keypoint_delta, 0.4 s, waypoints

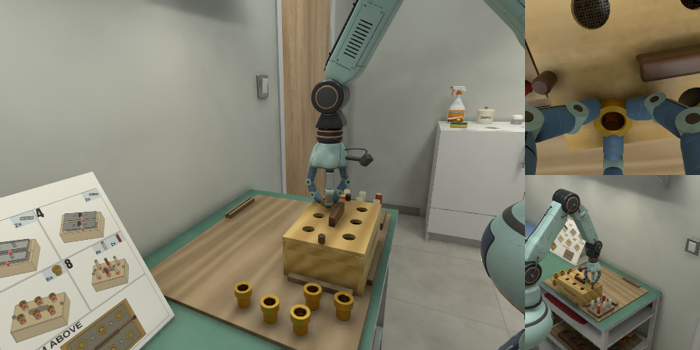R 149 283 669, -1 100 0, -93 -1 -37, 23, tips 0 -19 144, 17 10 144, -17 11 144. Base. Camera 399, -2 30 95, 100 5 0

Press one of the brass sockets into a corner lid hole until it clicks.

R499494500488499494515500505t500526485i467480475m532481476 B500500500
